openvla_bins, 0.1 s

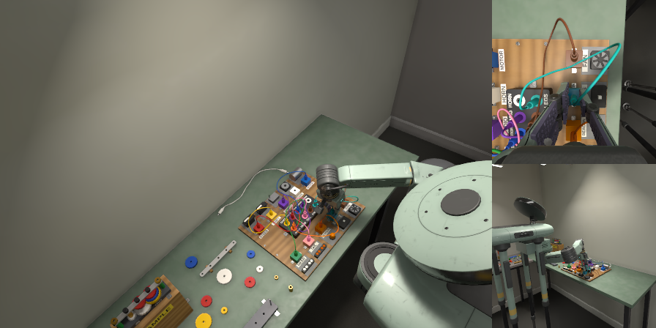R 333 166 1237, 30 50 81, 72 44 -54, 17. Base. Camera 1129, -14 -67 -73

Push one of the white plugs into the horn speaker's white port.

126 117 116 128 127 127 50 128 128 128
